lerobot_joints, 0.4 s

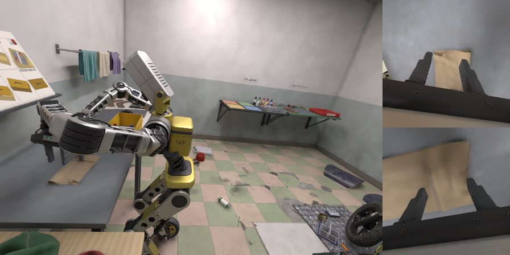R joints 114 4 -124 87 -61 62 -112, 437 11 850, 0 1 -100, 2 -100 -1, 70. L joints 131 54 -121 108 -67 87 127, 409 256 972, 0 0 -100, 98 -17 0, 49. Torso joints 318. Base. Camera -33 876 1400, -9 -93 -35, -99 5 13
{"right_j1.pos": 114.0, "right_j2.pos": 4.1, "right_j3.pos": -123.6, "right_j4.pos": 87.3, "right_j5.pos": -60.9, "right_j6.pos": 62.0, "right_j7.pos": -112.3, "right_grip.pos": 64, "left_j1.pos": 131.0, "left_j2.pos": 54.1, "left_j3.pos": -120.8, "left_j4.pos": 107.8, "left_j5.pos": -67.1, "left_j6.pos": 87.2, "left_j7.pos": 126.7, "left_grip.pos": 44, "t1.pos": 318.0, "forward.pos": 0.0, "left.pos": 0.0, "turn_left.pos": 0.0}

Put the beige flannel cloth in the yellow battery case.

{"right_j1.pos": 113.8, "right_j2.pos": 6.5, "right_j3.pos": -123.9, "right_j4.pos": 89.0, "right_j5.pos": -61.5, "right_j6.pos": 60.9, "right_j7.pos": -113.0, "right_grip.pos": 56, "left_j1.pos": 131.0, "left_j2.pos": 54.1, "left_j3.pos": -120.8, "left_j4.pos": 107.8, "left_j5.pos": -67.1, "left_j6.pos": 87.2, "left_j7.pos": 126.7, "left_grip.pos": 44, "t1.pos": 318.0, "forward.pos": 0.1, "left.pos": 0.0, "turn_left.pos": 0.0}
